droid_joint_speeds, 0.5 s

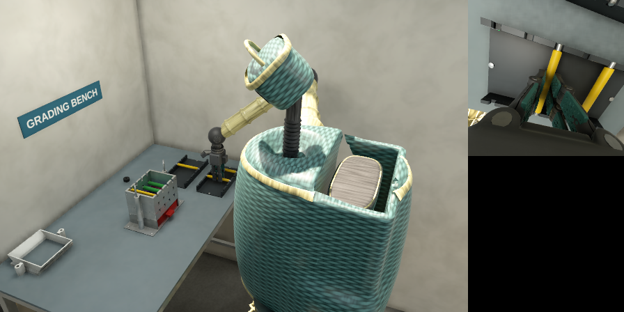R joints 136 71 12 110 93 54 25, 577 -561 33, 0 0 -100, 5 -100 0, 13. Torso joints 701. Base. Camera -201 869 1084, 38 -78 -50, -90 -43 -1

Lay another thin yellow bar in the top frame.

[0.11, 0.03, -0.03, 0.03, 0.01, 0.08, -0.01, 0.92, 0.000, 0.000, 0.000, 0.000]
